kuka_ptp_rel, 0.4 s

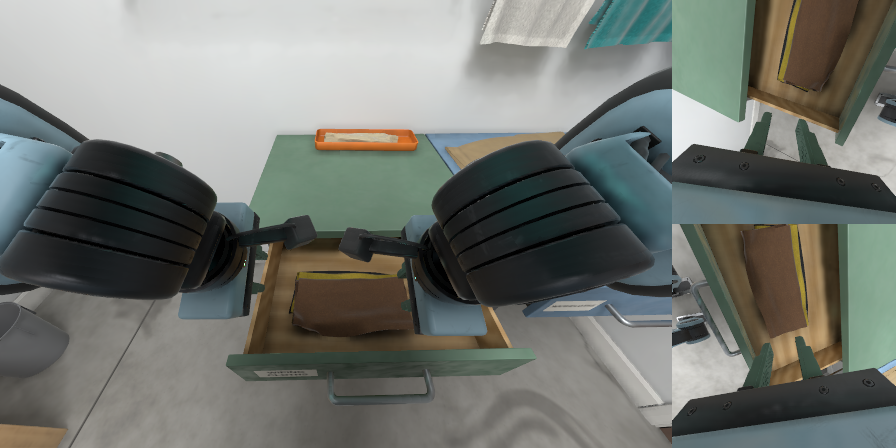R joints 146 33 -92 137 88 -89 14, 398 -102 871, 34 0 -94, 94 0 34, 32. L joints 147 36 -93 138 82 -88 13, 422 114 879, 44 -1 -90, -90 0 -44, 35. Torso joints 255. Base. Head 0 45. Camera 241 0 1157, 71 0 -71, 0 -100 0

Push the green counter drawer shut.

R: PTP_REL {A1 -1.98, A2 -2.67, A3 1.03, A4 0.84, A5 4.77, A6 0.65, A7 3.06}
R: GRIP(29.2)
